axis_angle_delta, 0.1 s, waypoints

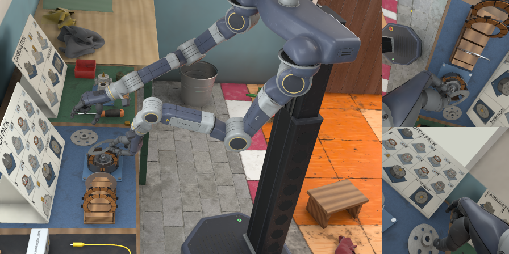R 661 -238 93, 39 -2 -92, 92 -4 40, 47, tips 15 4 124, 15 89 124, 6 44 74, -10 40 66, -21 39 60. L 587 -22 118, 67 -59 -45, 34 -29 89, 0, tips 15 -40 124, 23 -52 126, 6 -52 125, -10 -43 56, -22 -42 51. Base. Camera 851 1349 1233, -30 -75 -59, -95 30 10

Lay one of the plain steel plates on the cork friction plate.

right position: 0.0 0.0 0.0; rotation: 0.03 1.00 -0.04 0.6; gripper: 4.8; thumb: 0.0 0.0 0.0; index: 0.0 0.0 0.0; middle: 0.0 0.0 -0.1; little: 0.0 0.0 0.0
left position: 0.0 0.1 -0.8; rotation: 0.90 -0.11 -0.43 1.2; gripper: 0.1; thumb: 0.2 -1.9 -0.8; index: -0.2 1.1 -0.4; middle: -0.1 1.0 -0.5; ring: 0.0 0.1 0.1; little: 0.1 0.2 0.1
base: 0.0 0.0 0.0
